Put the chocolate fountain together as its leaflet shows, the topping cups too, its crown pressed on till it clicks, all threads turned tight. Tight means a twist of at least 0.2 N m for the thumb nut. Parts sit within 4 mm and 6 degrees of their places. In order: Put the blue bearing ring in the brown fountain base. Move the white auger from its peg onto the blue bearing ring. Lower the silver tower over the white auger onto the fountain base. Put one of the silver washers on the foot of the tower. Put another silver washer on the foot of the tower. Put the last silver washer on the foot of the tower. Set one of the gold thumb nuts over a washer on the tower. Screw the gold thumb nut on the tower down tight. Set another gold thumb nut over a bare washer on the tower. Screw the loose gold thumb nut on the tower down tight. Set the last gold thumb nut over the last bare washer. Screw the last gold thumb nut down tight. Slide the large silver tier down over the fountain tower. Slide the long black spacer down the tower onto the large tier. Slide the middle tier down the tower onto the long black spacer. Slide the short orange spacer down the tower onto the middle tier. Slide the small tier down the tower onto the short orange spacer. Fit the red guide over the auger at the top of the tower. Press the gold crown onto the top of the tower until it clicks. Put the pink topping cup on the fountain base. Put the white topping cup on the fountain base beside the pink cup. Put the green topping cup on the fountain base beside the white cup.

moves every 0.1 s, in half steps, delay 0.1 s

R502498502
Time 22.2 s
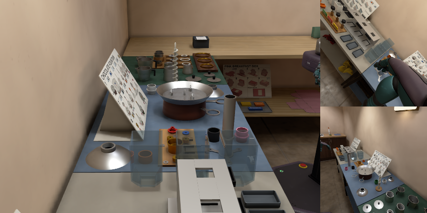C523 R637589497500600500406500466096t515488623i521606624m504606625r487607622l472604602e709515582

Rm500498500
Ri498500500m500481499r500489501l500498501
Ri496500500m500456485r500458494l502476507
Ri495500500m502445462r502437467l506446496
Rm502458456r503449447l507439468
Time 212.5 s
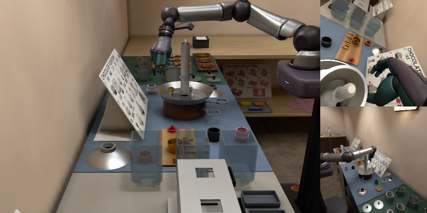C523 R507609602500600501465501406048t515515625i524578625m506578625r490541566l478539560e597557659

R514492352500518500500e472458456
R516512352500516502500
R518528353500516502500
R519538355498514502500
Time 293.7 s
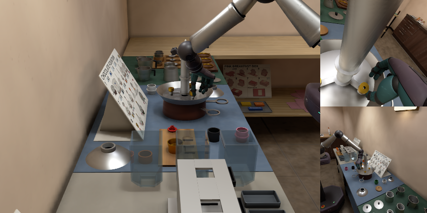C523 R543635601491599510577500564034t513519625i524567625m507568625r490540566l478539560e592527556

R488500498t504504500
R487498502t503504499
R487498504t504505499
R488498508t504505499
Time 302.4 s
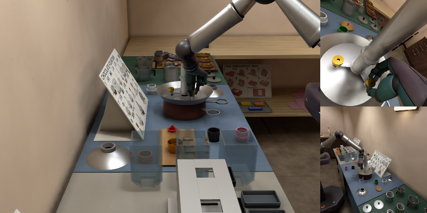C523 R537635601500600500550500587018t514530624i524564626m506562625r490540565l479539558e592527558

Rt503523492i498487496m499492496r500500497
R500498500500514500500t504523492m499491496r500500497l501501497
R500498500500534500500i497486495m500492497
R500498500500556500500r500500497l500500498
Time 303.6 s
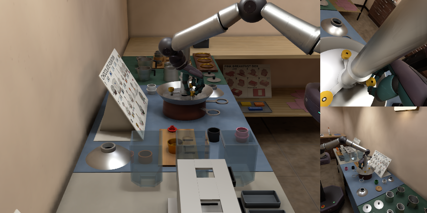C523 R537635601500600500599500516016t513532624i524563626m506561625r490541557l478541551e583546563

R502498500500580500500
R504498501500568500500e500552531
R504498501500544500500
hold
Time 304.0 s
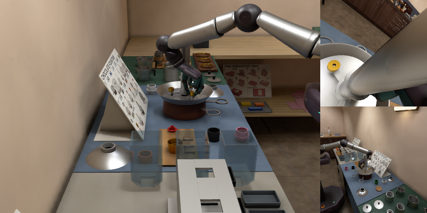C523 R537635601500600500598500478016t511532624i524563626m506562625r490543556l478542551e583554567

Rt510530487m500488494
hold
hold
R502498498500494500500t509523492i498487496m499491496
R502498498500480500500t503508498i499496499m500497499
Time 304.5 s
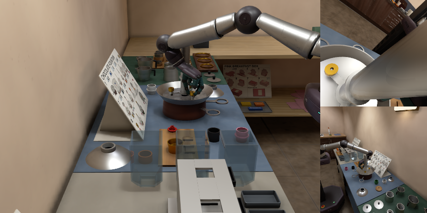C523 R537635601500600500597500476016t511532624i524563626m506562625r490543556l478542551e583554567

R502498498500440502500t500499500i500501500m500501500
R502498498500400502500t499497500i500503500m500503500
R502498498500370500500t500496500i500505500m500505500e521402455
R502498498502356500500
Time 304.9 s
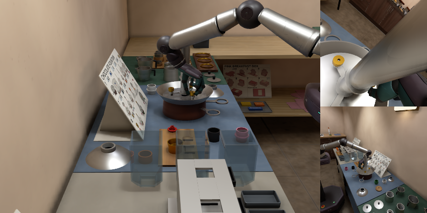C523 R537635601499600500598501518023t511528624i524566626m506565625r490543556l478542551e584545563

R503496496502350500500t500498500i500502500m500501500e545392466
R503496494500356500500
R501496492500394498500t500499500r500499501l500499501
R501498494500438498500t502499500i500499500r500497503l500499504
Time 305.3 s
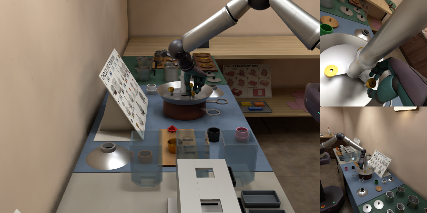C523 R537635602499600500564501577026t511526624i524568626m506566625r490543556l478542551e589532559

Rt503500500m500501500r500498506l500499503
Rt503500500r500499504l501499506
Rr500500503
Rt502500500r500500502
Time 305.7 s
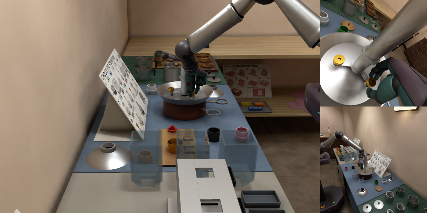C523 R537635601500600500549500587027t514526624i524567626m506567625r490540562l479540557e592527557

Rt501505500i500494499m500496500r500500504l500499502
R504498501500502502500r500500504
Ri500496499
Rt500499500i499499500m500501500
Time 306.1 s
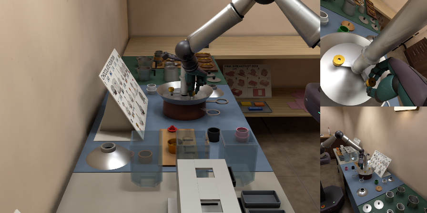C523 R537635601500600500549500587021t515529624i524565625m506564625r490540566l479539559e592527557

R502498498502502500500t501513496i498493498m500495498r500500499l500501499
Rt503526490i498487496m500489495r500500497l501501498
R502498498500502500500t504535485i497481493m499484493l501501497
R502496500500502500500t504530488i498483494m499487495r500500497
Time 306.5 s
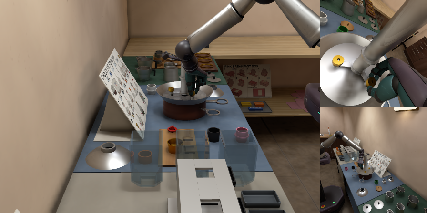C523 R537635601500600500550500587018t514531623i524564625m506563624r490540564l479540558e592527557

Rt504523492i498486495m500490496r500500497l501500498
R502496500500502500500r500500497l500500498
Rr500500497l500500498
R500498500500502502500t504527490i497485495m500490496r500500497l500500498
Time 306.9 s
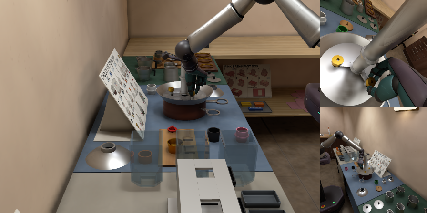C523 R537635601500600500551500586017t515531624i524564625m506562624r490540561l479540555e592527557

R500498500500508502500t504530487i497483494m499488495l500501498
R500498500500520500500t505533485i497481493m499487494r500501498l500501498
R500498500500532500500r500501498l500501498
R502498500500542500500t505526490i497485495m500490496e482530509
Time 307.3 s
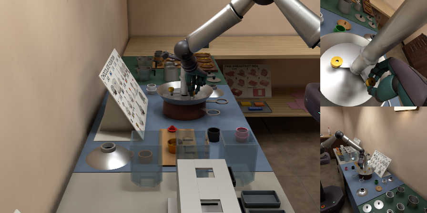C523 R537635601500600500556500583016t513532624i525563625m505561624r490540558l479541552e592528557

R502498500500546500500r499501498l500501499
R502498500500550500500t508529488i496483494m500488495
R502498500500542500500t509533485i496482493m500486493r499502499
R502498498500528500500
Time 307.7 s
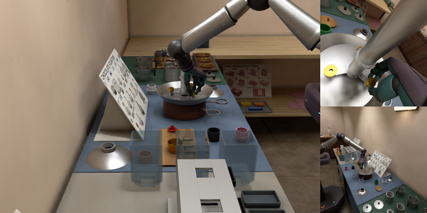C523 R537635601500600500575500567015t511532623i525563625m505562624r490541556l478542551e589533558

Rt511532485
hold
hold
hold
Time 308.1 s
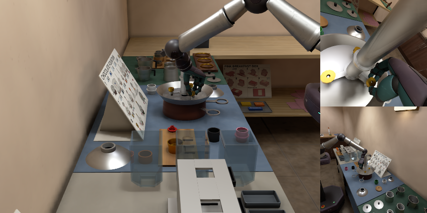C523 R537635601500600500580500560015t510532623i525562625m506562624r490543556l478542551e587535559

R504496501500516500500t513532485i496482493
R504496501500532500500
R502496500500546500500
R502498500500550500500
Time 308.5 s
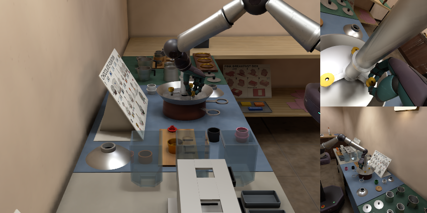C523 R537635601500600500585500553015t511532623i525563625m506562624r490543556l478542551e587536559

R504498501500552500500e488540518
R504498501500550500500
R504498499500538500500
Rt512533484
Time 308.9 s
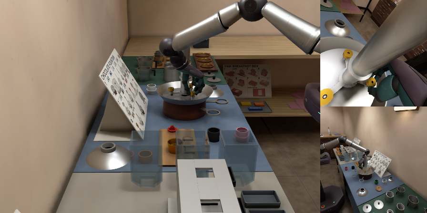C523 R537635601500600500597500526016t512532624i525562625m506562625r490543556l478542551e584543562

hold
hold
hold
R504498499500516500500
R504498499498532500500t513534484
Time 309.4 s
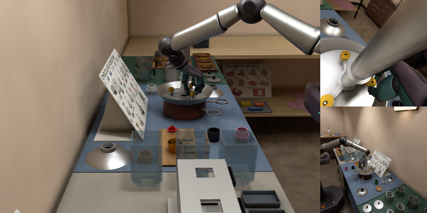C523 R537635601500600500598500522016t512532623i525562625m506562624r490543556l478542551e584544562

R504498499498546500500
R504498499500550500500
R504498499500552500500
R504498499500550500500
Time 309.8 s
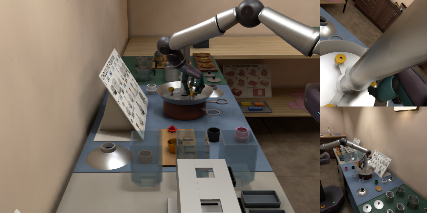C523 R537635601500600500600500500016t512532623i525562625m506562624r490543556l478542551e583550564

R504498499500538502500t515534484i496482493
hold
hold
R504498499500504500500
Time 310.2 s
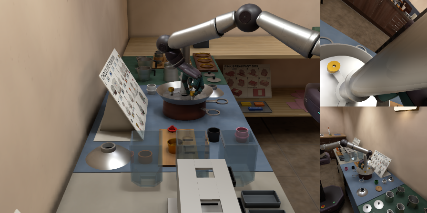C523 R537635601500600500598501481015t511532623i526561625m506562624r490543556l478542551e583552566

Rt517534483i495482492
hold
hold
R504498499500494500500t510518494i497491497m500492497
R505498497500480500500t499500500i500500501m500499500
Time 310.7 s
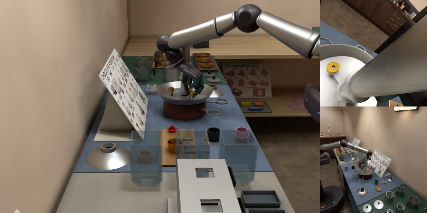C523 R537635601500600500598500481015t511531623i526561625m506562624r490543556l478542551e583553566

R503498496500444500500t500498500i500502500m500502500e506462481
R503498496500406502500t500497500i500504500m500505500
R502498498500376500500t501497500i500505500m500505500e522410461
R502496498502362500500i500503500m500503500
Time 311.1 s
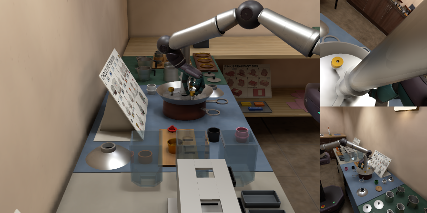C523 R537635601499600500600501504021t511528624i526563625m506564625r490543556l478542551e583548564

R503496496502356500500m500499500e545396466
R501496494502362500500
R501498494500398500500t501499500i500501500m500499500r500499502l500499501
R501498494500440500500
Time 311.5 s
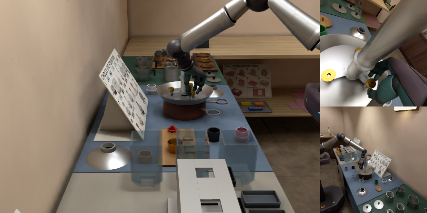C523 R537635602499600500570501571025t511526624i526566625m506566625r490543556l478542551e589532558

Rt502500500i499501500m500501500r500500503l501498503
Rt503501500i498501500r500499503l501498503
Rr501497504l501499505
Rr500499506
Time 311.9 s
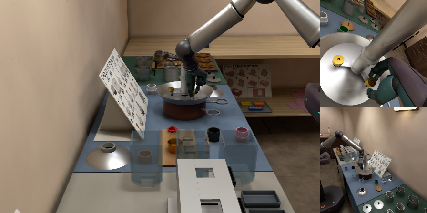C523 R537635601499600500549501587026t513526624i525567625m506567625r490541560l478539554e592527557

Rt501504500i499496500m501496500r500500506l500500505
R502498500502500498500r500501504
Ri500496500
R500500500500502498500t500499500i500499500m500501500
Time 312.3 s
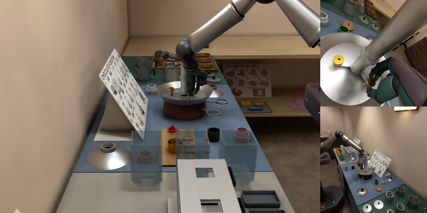C523 R537635601499600500549500587022t515528624i524565625m507564625r490540566l478539559e592527557

R500500498500502500500t502512497i499494498m499495498r500500499l501500499
Rt503525491i498488496m499489495r500500497l501500497
R502498498500502502500t504534486i498483494m499484493
Rr500500497l501500497
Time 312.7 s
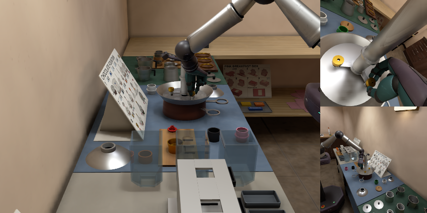C523 R537635601500600500550500587017t514531623i524564625m506562624r490540564l479539558e592527557

R502498500500502500500t505532486i497482493m499485493r500500497l501500497
R502498500500502500500r500500497
Rr500500497l500500498
R502498500500502500500r500500497l500500498
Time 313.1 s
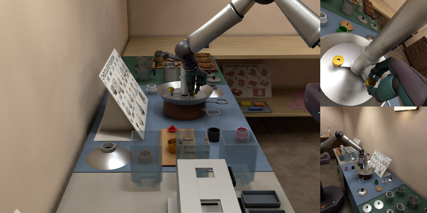C523 R537635601500600500551500586016t514532623i524563625m505562624r490540561l480539555e592527557

R504498501500508500500
R502498498500520500500r500501497l500501498
R502498500500532500500
R502498500500542500500e482530511
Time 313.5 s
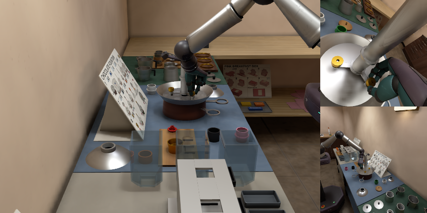C523 R537635601500600500556500583016t513532623i524563625m504561624r491541558l479540552e591529557

R502498500500548500500i497481493m501487494r499501499l500501499
R502498500500550500500
R502498500500542500500
R502498498500528500500t511532486i496483494r500502499l500501499
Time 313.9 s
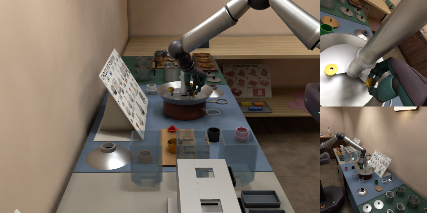C523 R537635601500600500572500569015t510532623i525562625m505561624r490541557l479541551e588533558

R502498498
Rt513532485m499485493
hold
Rt514533485i496483493
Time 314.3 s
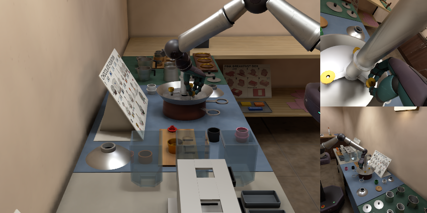C523 R537635601500600501580499560014t509532623i525562625m505561624r490543556l478542551e587535559

Rt511525490i497487495m500489495
Rt504509498i499495499m501496499
Rt500499500i500501500m501502500
R502498500t500497500i500503500m500504500
Rt500496500i500505500m500505500
